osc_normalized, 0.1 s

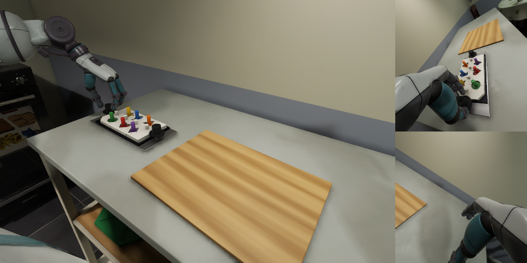R 383 -623 232, 1 0 -100, 94 -34 0, 119, tips 21 -14 152, 30 130 154, 6 130 155. L 750 226 56, 1 1 -100, -21 98 1, 32, tips 22 -32 153, 34 -84 154, 9 -84 154. Camera 175 -281 362, 83 24 -51, 29 -96 3

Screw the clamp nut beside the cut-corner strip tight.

[0.000, 0.000, 0.000, 0.000, 0.000, 0.000, -1.00, 0.000, 0.000, 0.000, 0.000, 0.000, 0.000, 0.000, 0.000, 0.000, 0.000, 0.001, 0.000, 0.008, 0.002, -0.230, 0.46, 0.000, 0.000, 0.000, 0.000, 0.000, 0.000, 0.000, 0.000, 0.000]
